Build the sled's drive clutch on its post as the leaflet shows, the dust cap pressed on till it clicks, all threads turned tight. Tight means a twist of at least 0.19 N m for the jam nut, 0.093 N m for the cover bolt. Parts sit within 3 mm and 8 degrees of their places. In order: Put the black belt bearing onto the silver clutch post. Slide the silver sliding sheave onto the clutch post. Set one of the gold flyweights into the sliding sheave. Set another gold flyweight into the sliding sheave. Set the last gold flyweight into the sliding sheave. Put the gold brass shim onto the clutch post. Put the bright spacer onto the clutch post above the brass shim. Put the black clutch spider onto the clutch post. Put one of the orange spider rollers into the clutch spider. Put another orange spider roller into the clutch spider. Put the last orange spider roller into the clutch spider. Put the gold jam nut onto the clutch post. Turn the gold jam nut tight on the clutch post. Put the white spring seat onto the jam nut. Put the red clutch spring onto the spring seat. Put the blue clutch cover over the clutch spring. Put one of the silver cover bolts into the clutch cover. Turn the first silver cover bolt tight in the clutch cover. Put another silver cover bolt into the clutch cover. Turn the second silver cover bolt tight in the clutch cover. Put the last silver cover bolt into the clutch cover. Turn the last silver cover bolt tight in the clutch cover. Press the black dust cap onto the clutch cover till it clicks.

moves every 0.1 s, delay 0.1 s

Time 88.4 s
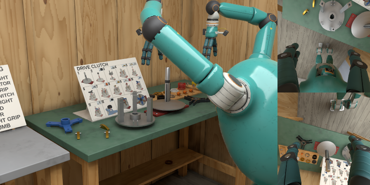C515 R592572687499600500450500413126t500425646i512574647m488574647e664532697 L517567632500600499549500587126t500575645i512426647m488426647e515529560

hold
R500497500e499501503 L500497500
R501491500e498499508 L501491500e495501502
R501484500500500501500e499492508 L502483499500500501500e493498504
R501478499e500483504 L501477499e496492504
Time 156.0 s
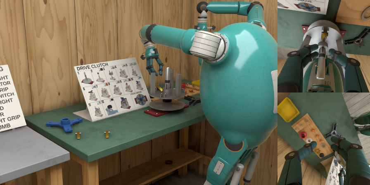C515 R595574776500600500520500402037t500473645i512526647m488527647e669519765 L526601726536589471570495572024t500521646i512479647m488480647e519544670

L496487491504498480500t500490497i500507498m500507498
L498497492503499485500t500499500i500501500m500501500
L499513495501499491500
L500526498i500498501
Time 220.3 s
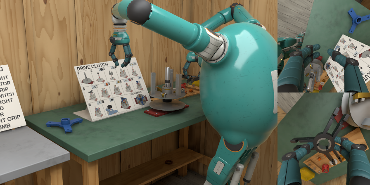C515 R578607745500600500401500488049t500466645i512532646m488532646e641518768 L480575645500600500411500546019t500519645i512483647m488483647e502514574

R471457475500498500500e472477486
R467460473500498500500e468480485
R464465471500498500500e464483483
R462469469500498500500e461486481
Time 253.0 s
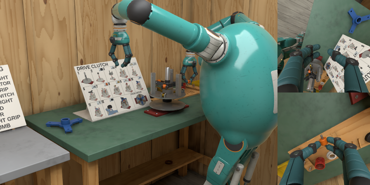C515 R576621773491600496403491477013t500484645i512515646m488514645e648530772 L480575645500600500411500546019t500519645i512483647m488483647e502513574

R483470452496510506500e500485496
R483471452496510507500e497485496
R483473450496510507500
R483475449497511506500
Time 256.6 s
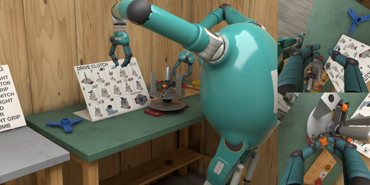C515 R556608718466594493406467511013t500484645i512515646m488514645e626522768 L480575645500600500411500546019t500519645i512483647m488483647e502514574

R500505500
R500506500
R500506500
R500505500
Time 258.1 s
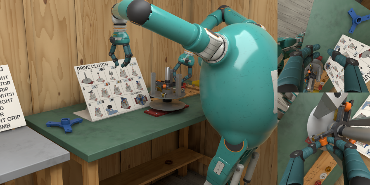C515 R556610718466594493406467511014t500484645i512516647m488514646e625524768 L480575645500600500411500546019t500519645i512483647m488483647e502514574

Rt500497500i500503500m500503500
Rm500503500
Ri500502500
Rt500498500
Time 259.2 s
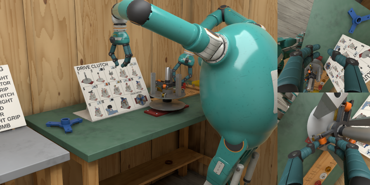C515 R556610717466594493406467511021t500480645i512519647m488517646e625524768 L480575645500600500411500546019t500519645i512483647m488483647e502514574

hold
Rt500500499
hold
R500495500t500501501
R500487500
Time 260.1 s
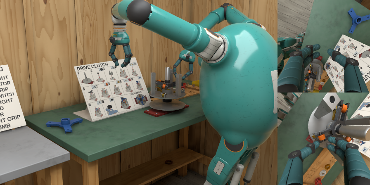C515 R559604720466594493406467509022t500480645i512519647m488518646e634521769 L480575645500600500411500546019t500519645i512483647m488483647e502514574

R522511540501481496500
R518514541501475496500t500490500
R513515542502472495500
R508518546503468495500
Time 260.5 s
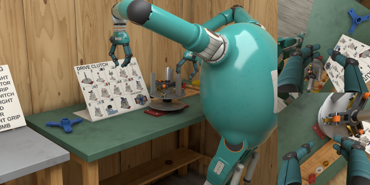C515 R568609738475596486406473479054t500464646i512535647m488534647e647526771 L480575645500600500411500546019t500519645i512483647m488483647e502514574

R504522550505465495500e496520505
R498524552506463495500m500501500
R492525553506462496500
R484525551507462497500
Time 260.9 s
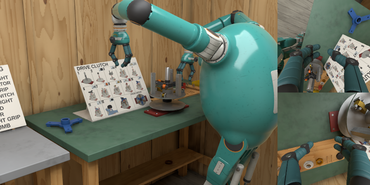C515 R569619760491598484428482433056t500463646i512536647m488535647e642535773 L480575645500600500411500546019t500519645i512483647m488483647e502514574

R477525549508462498500
R470524546508462499500e457522495
R466522542508463500500e455522492
R467518535507467501500e460521490
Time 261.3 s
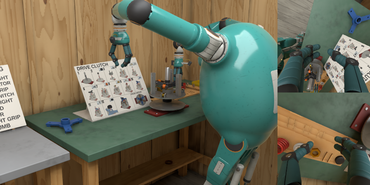C515 R558630781501600491476492403056t500463646i512536647m488536647e624546772 L480575645500600500411500546019t500519645i512483647m488483647e502514574

R470515527506473502500e466520489
R476509518505480502500e475514489
R483506511504487502500
R491503505503493501500
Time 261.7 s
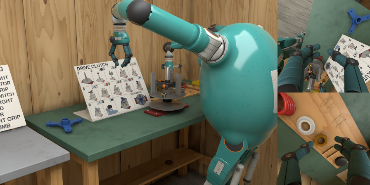C515 R547636792501600498512498401056t500463646i512536647m488536647e612553767 L480574645500600500411500546019t500519645i512483647m488483647e502514574

hold
R499499501
hold
Rt500501500i500499500m500499500
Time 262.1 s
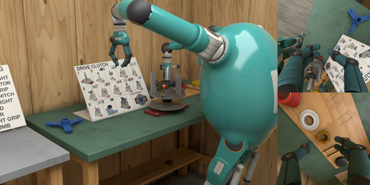C515 R546636793501600500516500401056t500463646i512536647m488536647e611553767 L480575645500600500411500546019t500519645i512483647m488483647e502514574

R500504500
R501509500500501501500t500502500i500497500m500498500
R501516500t500504499i500497499m500497499
R501519500500501501500t500502500i500498500m500498500
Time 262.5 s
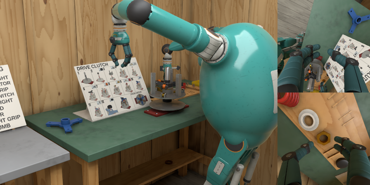C515 R546640793500600500515500401052t500465646i512534647m488534647e611555767 L480575645500600500411500546019t500519645i512483647m488483647e502514574

R500518500m500499500
R499513500
R500507500
hold
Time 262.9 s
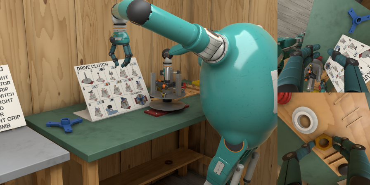C515 R546646793499600500514500401051t500466646i512534647m488533647e610559766 L480575645500600500411500546019t500519645i512483647m488483647e502514574

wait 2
Rt500505500i500495500m500495500
hold
Rt500506500i500495500m500495500
Rt500505500i500494500m500495500
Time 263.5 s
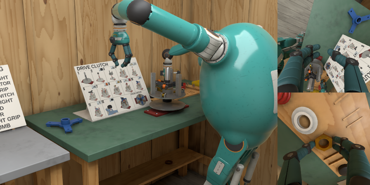C515 R546646793499600500514500401044t500470646i512531647m488530647e611559766 L480575645500600500411500546019t500519645i512483647m488483647e502514574

Rt500505498i500496499
Rt500512497i500492498m500491498
Rt500518494i500487496m500487496
hold
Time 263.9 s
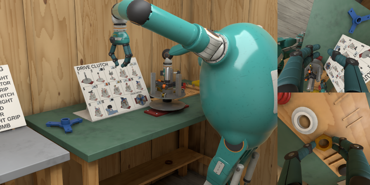C515 R546646793499600500514500401039t500472645i512528647m488528647e611559766 L480575645500600500411500546019t500519645i512483647m488483647e502514574

Rt500518494i500486496m500486496
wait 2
R500490500
R500477499500499500500
R499462495500496500500e507473505
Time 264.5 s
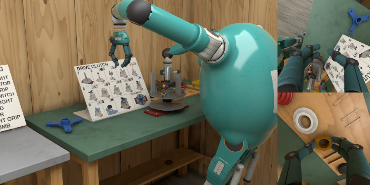C515 R546641793499600500515501401038t500472645i512528646m488528646e612556767 L480575645500600500411500546019t500519645i512483647m488483647e502514574

R499452488499491499500e508467505
R498446480500483500500e511465504
R498447471500475500500e511467502
R497448464499471500500e508470500
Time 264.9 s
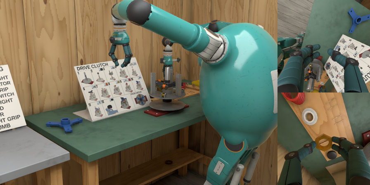C515 R545619784499600501539501408038t500472645i512528646m488528646e617541769 L480574645500600500411500546019t500519645i512483647m488483647e502514574

R497455457499469499500e504475498
R496459453499468499500e501477496
R495460451499468499500e497478494
R495465449499469499500e493481493
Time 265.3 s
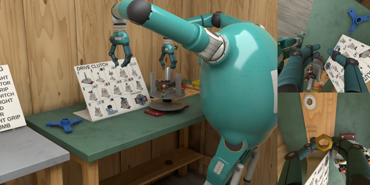C515 R544600764500600499577500436038t500472645i512528646m488528646e618531767 L480575645500600500411500546019t500519645i512483647m488483647e502514574

R495467446500469500500e490483492
R495470444500468500500e487484490
R495473444499468499500e483485487
R494476443499469499500e480488485
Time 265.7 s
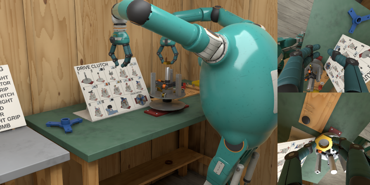C515 R541587740500600500598500480038t500472645i512528646m488528646e612523763 L480575645500600500411500546019t500519645i512483647m488483647e502514574

R494480442499470500500e477490484
R495490447499472500500e477494484
R496500456499477499500
R497506472500484500500
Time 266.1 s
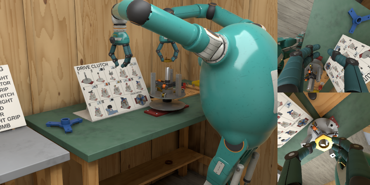C515 R539581716501600499598499522038t500472645i512528646m488528646e602520756 L480574645500600500411500546019t500519645i512483647m488483647e502514574

R499512487500490500500
R500508496499495500500
hold
R500500500
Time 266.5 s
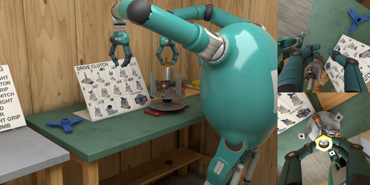C515 R539585713501600499595499531038t500472645i512528646m488528646e600522755 L480575645500600500411500546019t500519645i512483647m488483647e502514574

hold
hold
hold
R501504500501500501500
R502510499
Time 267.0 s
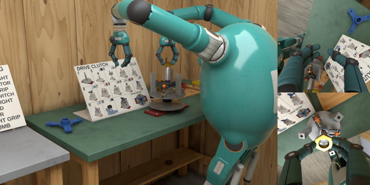C515 R539586713500600500595500531038t500472645i512528646m488528646e600523755 L480575645500600500411500546019t500519645i512483647m488483647e502514574

R501518499
R500525499
R500528500e496511502
R500527500e497510501
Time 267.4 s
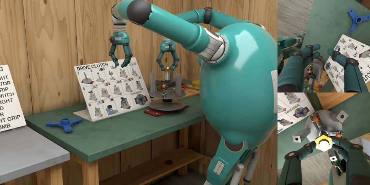C515 R539596712500600500595500531038t500472645i512528646m488528646e599527756 L480575645500600500411500546019t500519645i512483647m488483647e502514574

R500525500
R500521500
R500518500
R500511500
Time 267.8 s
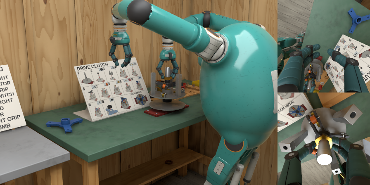C515 R539605712500600500595500531038t500472645i512528646m488528646e598532756 L480575645500600500411500546019t500519645i512483647m488483647e502514574

R500505500
hold
hold
R500500500
R500502499
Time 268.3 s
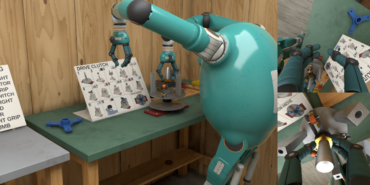C515 R539607712500600500595500531038t500472645i512528646m488528646e597533756 L480575645500600500411500546019t500519645i512483647m488483647e502514574

R501504499500499500500
R500505499
R500504499
R500500500
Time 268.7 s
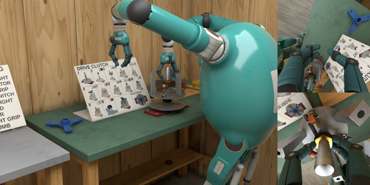C515 R539608712500600500595500532038t500473645i512528646m488528646e597534757 L480575645500600500411500546019t500519645i512483647m488483647e502514574

hold
R500500499
hold
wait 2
R500500499500509500500
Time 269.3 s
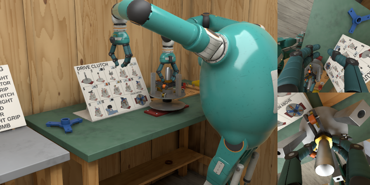C515 R539608712500600500595500532038t500473645i512528646m488528646e597534757 L480575645500600500411500546019t500519645i512483647m488483647e502514574

R500500499500520501500t500516495i500487497
R500500499500531501500
R500500499500540500500t500515496i500488498e499495498
R501500499500548500500m500487497
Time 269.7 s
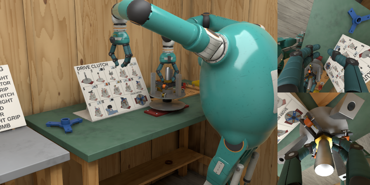C515 R539608712499600500600501497038t500473645i512528646m488528646e597533756 L480575645500600500411500546019t500519645i512483647m488483647e502514574

R501500498500553500500t500515496
R501500498500556500500e499493497
R500500498500556500500
R500500498500556500500
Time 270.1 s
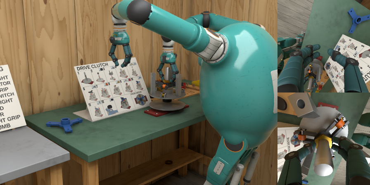C515 R539608712500600500568500426039t500471646i512527647m488527646e597530755 L480575645500600500411500546019t500519645i512483647m488483647e502514574

R500500498500557500500i500491497m500489497e498492497
R500500498500557500500
R500500498500556500500
R500500498500556501500e499491495
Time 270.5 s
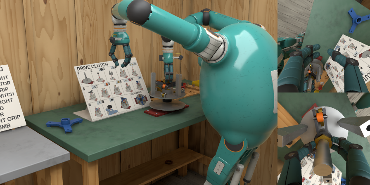C515 R539608712500600500490500401039t500471646i512527646m488527646e597528755 L480575645500600500411500546019t500519645i512483647m488483647e502514574

R500500497500557501500
R500500497500557500500
R500500497500556500500e498491495
R500500497500556500500
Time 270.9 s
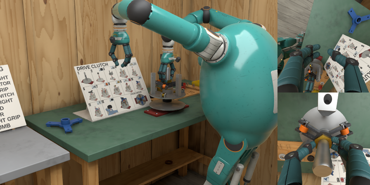C515 R539608713500600500419500442039t500471646i512527646m488527646e596524752 L480575645500600500411500546019t500519645i512483647m488483647e502514574

R500500497500557501500e498489494
R500500497500557501500
R500500497500556501500e498490493
R499500497500556501500
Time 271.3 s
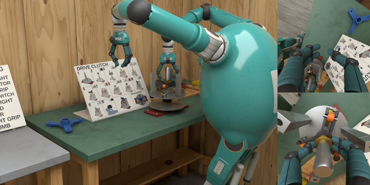C515 R539608713500600501403500523039t500472646i512527646m488527646e596519750 L480575645500600500411500546019t500519645i512483647m488483647e502514574

R499500498499556501500e498488492
R499500498499556501500
R499500498500557500500
R499500498500557500500e497487489
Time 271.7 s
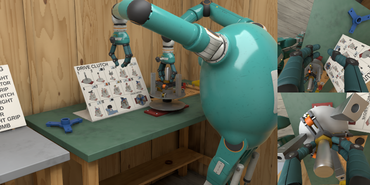C515 R539608712500600500452500588039t500473645i512528646m488528646e595515747 L480575645500600500411500546019t500519645i512483647m488483647e502514574

R499500499501555501500
R499500499501551501500
R499500500500545500500t500510497i500491499m500490498
R499500500500535500500t500503499i500497499m500496499e498491491
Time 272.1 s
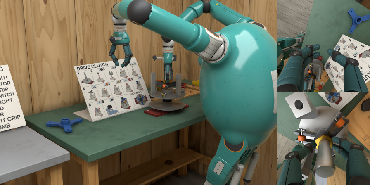C515 R539608712500600500529500596039t500473645i512529646m488529646e595510743 L480575645500600500411500546019t500519645i512483647m488483647e502514574

R500500500500525500500t500499500i500501500m500501500
R500500500500514500500t500498500i500502500m500502500
Rt500497500i500503500m500503500
Rt500496500i500504500m500504500
